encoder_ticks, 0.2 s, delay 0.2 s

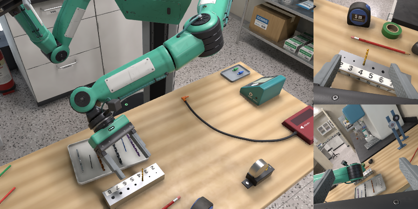R joints 20 24 27 132 -109 77 9, 536 -329 317, 83 56 -7, 49 -78 -39, 110. L joints 86 -2 -109 54 -135 100 -62, 782 89 72, 45 72 -52, 85 -53 0, 81. Torso joints 619. Camera 1187 216 684, -72 -13 -69, -19 98 2
2274,2323,2354,3555,805,2927,2154,110,3022,2030,813,2668,507,3183,1341,81,619

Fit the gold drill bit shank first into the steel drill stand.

2273,2323,2353,3555,805,2925,2153,110,3097,2012,811,2717,575,3240,1345,110,620
